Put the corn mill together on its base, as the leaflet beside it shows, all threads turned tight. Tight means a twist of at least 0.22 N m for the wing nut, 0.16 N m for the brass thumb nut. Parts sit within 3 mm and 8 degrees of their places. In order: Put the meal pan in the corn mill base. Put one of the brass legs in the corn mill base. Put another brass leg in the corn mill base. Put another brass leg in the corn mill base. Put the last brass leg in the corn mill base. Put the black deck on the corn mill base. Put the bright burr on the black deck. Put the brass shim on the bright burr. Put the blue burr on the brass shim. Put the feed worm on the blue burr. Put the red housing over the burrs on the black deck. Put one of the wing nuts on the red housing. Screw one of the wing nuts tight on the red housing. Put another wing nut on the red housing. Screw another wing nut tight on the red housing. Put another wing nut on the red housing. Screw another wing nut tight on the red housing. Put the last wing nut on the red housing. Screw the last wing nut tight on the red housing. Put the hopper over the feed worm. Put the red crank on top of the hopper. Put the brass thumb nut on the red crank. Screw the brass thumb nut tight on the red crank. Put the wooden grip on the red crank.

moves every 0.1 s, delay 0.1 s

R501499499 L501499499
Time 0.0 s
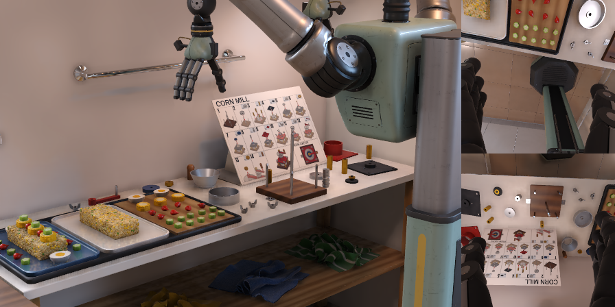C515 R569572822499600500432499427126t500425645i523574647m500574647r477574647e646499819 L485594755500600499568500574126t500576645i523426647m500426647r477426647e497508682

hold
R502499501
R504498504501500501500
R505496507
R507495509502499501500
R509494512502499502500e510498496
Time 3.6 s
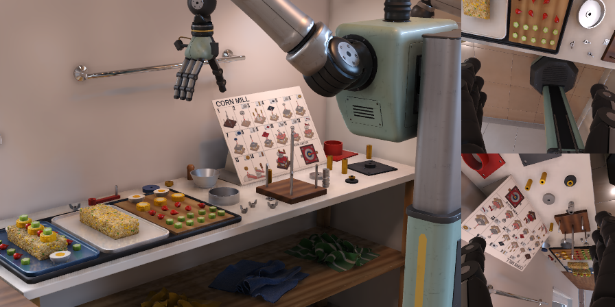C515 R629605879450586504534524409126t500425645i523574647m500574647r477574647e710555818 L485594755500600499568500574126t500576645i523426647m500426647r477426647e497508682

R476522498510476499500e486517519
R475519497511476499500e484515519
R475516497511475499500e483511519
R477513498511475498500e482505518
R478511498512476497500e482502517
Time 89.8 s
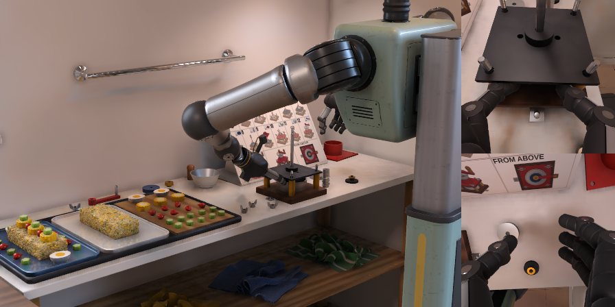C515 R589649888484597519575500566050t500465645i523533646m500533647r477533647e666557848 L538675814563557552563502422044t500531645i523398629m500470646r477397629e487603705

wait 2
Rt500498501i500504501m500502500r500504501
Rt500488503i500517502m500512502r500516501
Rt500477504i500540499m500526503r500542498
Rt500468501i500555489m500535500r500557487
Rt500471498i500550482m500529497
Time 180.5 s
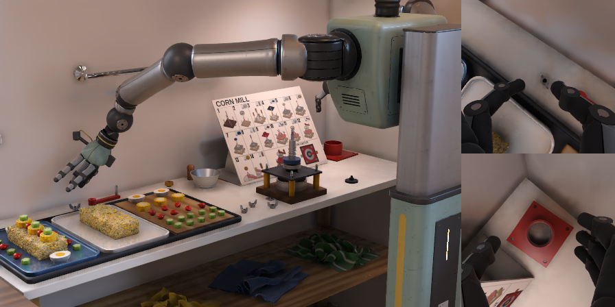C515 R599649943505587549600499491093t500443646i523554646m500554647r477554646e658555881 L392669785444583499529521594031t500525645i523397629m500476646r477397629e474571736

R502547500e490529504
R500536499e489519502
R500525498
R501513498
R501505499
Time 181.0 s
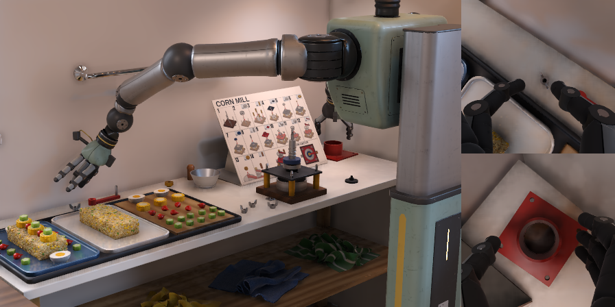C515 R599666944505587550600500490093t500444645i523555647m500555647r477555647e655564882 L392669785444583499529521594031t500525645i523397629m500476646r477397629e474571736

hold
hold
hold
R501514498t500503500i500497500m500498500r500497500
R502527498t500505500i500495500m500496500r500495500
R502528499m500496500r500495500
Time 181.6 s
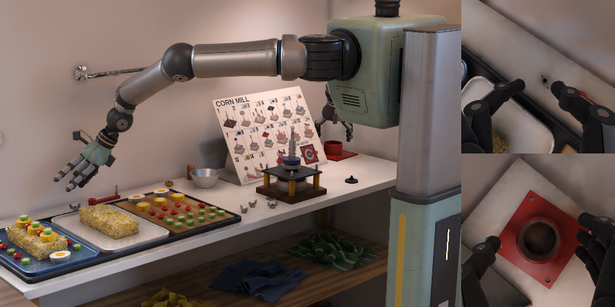C515 R599669944504587550600500490093t500444645i523554647m500554647r477554647e654566882 L392669785444583499529521594031t500525645i523397629m500476646r477397629e474571736

R500520500i500495500m500496500r500495500
R501511499i500495500m500496500r500495500
Rt500502500i500495500m500496500r500495500
Rt500503500i500495500m500496500r500495500
Rt500504500i500495500m500495500r500495500
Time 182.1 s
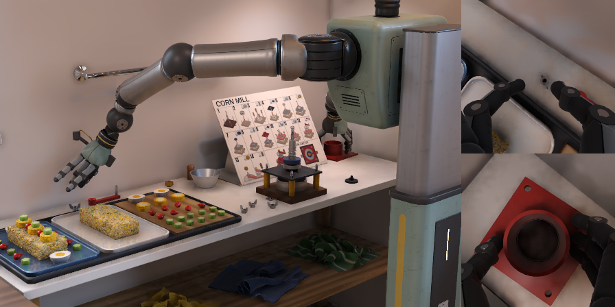C515 R600679944505587550600500490082t500448645i523547647m500548647r477547647e652571882 L392669785444583499529521594031t500525645i523397629m500476646r477397629e474571736

Ri500495500m500495500r500495500
Rt500504500i500495500m500495500r500495500
Rt500504500i500495500m500495500r500495500
Rt500504500i500495500m500495500r500495500
Rt500504500i500495500m500495500r500495500
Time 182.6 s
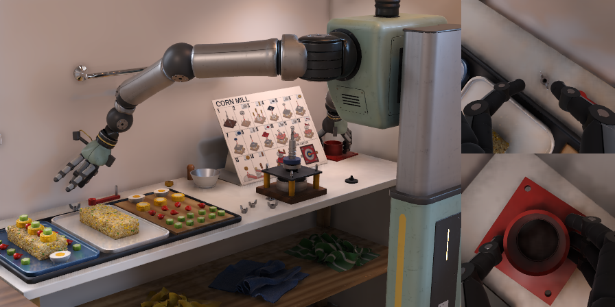C515 R600679943504587550600500490069t500454645i523538647m500541647r477538647e652571883 L392669785444583499529521594031t500525645i523397629m500476646r477397629e474571736

Rt500504500i500495500m500500499r500495500
Rt500499500i500495500r500495500
Ri500495500r500499500
Rt500505499i500498499m500497500r500498499
Rt500517498i500494499m500491500r500493499
Rt500527495i500489498m500486499r500487498
Rt500529494i500486497m500486498r500486497
Rt500529494i500484497m500483498r500484497
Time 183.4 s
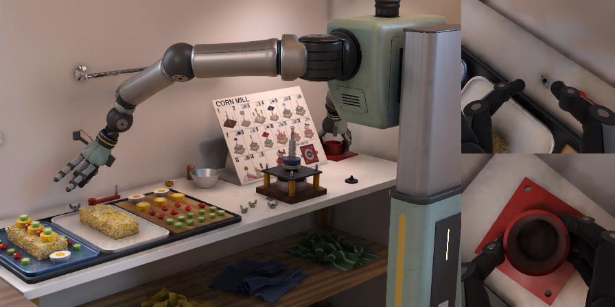C515 R599679944505587550600500490064t500457645i523533646m500539646r477535646e652571883 L392669785444583499529521594031t500525645i523397629m500476646r477397629e474571736

Rr500483497
hold
Ri500485497r500484497
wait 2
R500497499
R500494499
R500491499
R500486499
R500474499
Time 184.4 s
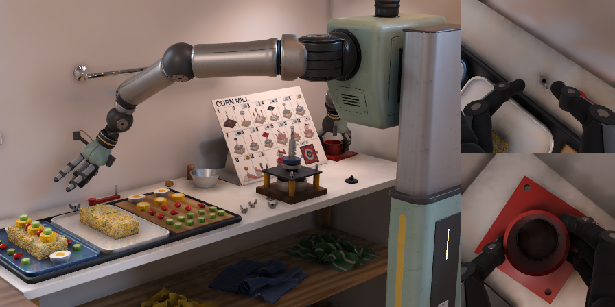C515 R599678944505587549600500491064t500457645i523533647m500539647r477534646e652571883 L392669785444583498529521594031t500525645i523397629m500476646r477397629e474571735

R501459498500501500500
R499449498499507500500
R498444498498514500500
R498443497497519501500e481477500
R498441495497522501500e476475499
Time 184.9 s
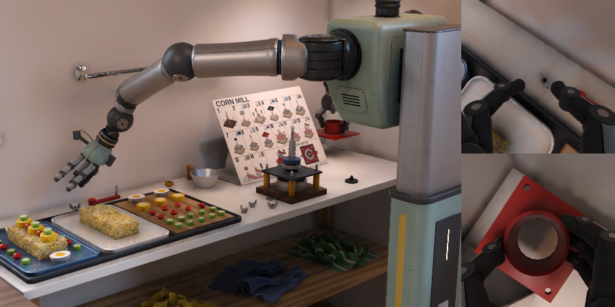C515 R600656943511588546597500477064t500457645i523533646m500539647r477534646e654562882 L392669785444583498528521594031t500525645i523397629m500476646r477397629e474571735

R498443491497524501500e471471497
R498447486497525501500e468464493
R498451481497525502500e469463491
R498457476497525502500e472466489
R499469469497526502500e475468487
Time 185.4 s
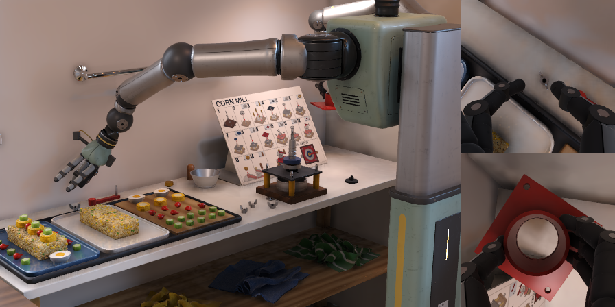C515 R599629937525591532577501437064t500457645i523533647m500539647r477534646e642544880 L392669785444583498529521594031t500525645i523397629m500476646r477397629e474571735

R499480463498526502500e478471487
R499489460499526502500e483479490
R499495460499525502500e487487493
R500497460499525501500e489490494
R499497461499525501500e492491494
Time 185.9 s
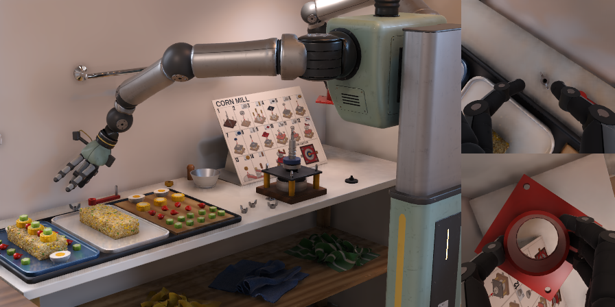C515 R598623916533593515539501408064t500457645i523533647m500539647r477534646e636531874 L392669785444583499529521594031t500525645i523397629m500476646r477397629e474571735

R499497462499525502500e495494496
R498497462499525502500e497495497
R497496463500525501500e496493496
R496497463500525500500e494490494
R495496464500525500500e494489493
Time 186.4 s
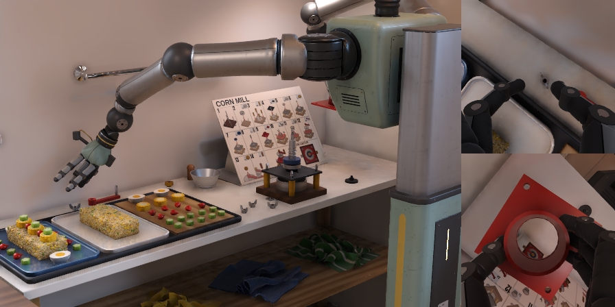C515 R596623896534594498492501400064t500457645i523533646m500539647r477534646e636526872 L392669785444583499529521594031t500525645i523397629m500476646r477397629e474571735

R493496464500525500500e495491494
R491496465499525500500e497497498
R489496465499525499500e499504502
R487496466499525499500e499508504
R484495467499526499500e497504502
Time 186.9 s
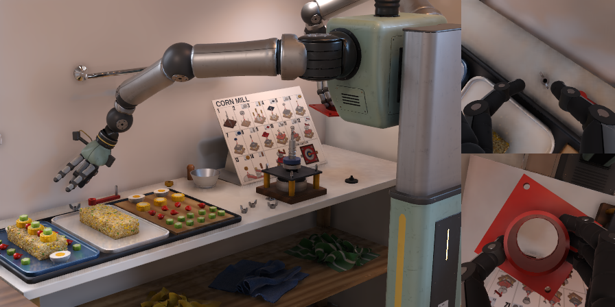C515 R591623876530594482447500415064t500457645i523533646m500539647r477534646e636523870 L392669785444583499529521594031t500525645i523397629m500476646r477397629e474571736

R482494468498525498500e494500499
R479494468498525498500e494504501
R475494470498525498500e495511505
R471493473497525499500e494513506
R468493474497525499500e493514506
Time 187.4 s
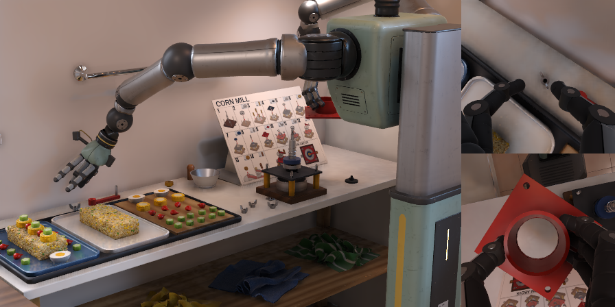C515 R577621857519592465412500453064t500457645i523533646m500539647r477534646e634528872 L392669785444583499529521594031t500525645i523397629m500476646r477397629e474571736

R466492475497525499500e493515506
R464492474496525500500e492516505
R463492472496525500500e492517505
R464495469496523500500
R468499465496521501500
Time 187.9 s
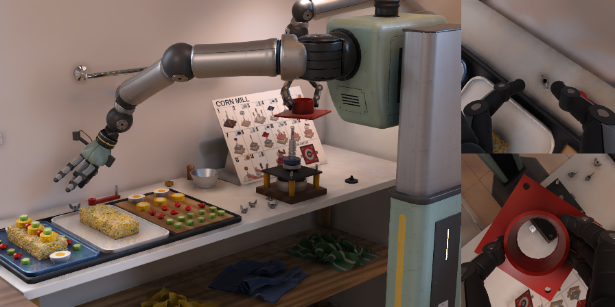C515 R558619844503589454400500494064t500457645i523533646m500539647r477534646e632535875 L392669785444583499529521594031t500525645i523397629m500476646r477397629e474571735

R482507462497519501500
R496514465498515501500
R503521478498508501500
R503527492
R502531500
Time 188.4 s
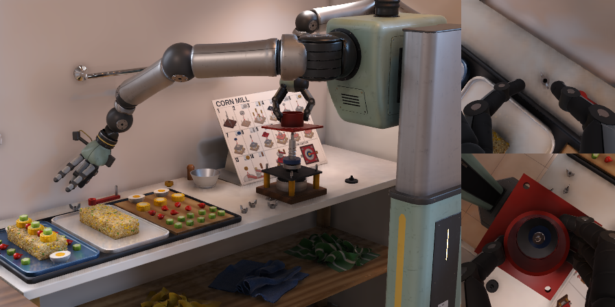C515 R551629827490587451402500520064t500457645i523533647m500539647r477534646e631550879 L392669785444583499529521594031t500525645i523397629m500476646r477397629e474571735

R501531501
R502530500i500486497m500483496
R502527499
R502519500
R503511500e496504499
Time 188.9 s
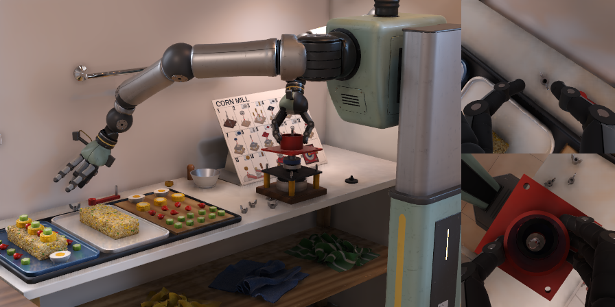C515 R551645827490587451402500519064t500457645i523533646m500539646r477534646e629558880 L392670785444583499529521594031t500525645i523397629m500476646r477397629e474571735

R502503500
R501499500
hold
hold
R502497501
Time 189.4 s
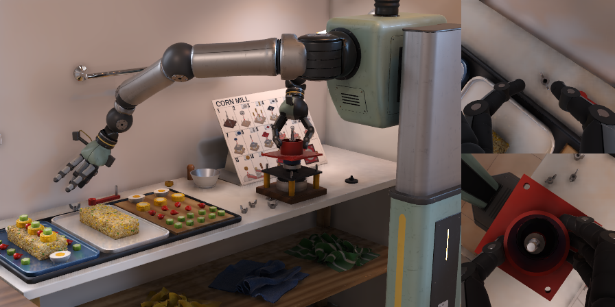C515 R551648827490587451402500519064t500457645i523533646m500539646r477534646e628560880 L392670785444583499529521594031t500525645i523397629m500476646r477397629e474571736

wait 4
R503496500
hold
hold
hold
R501504499504501501500
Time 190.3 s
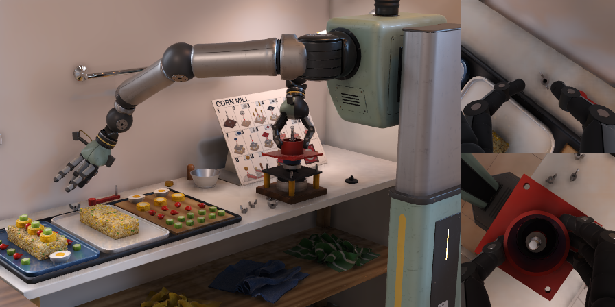C515 R551648828490587451402500519064t500457645i523533646m500539646r477534646e628559880 L392669785444583499529521594031t500525645i523397629m500476646r477397629e474571736

R501510498508502501500
R501510497506501500500
R501508499
R502505500
R502503500
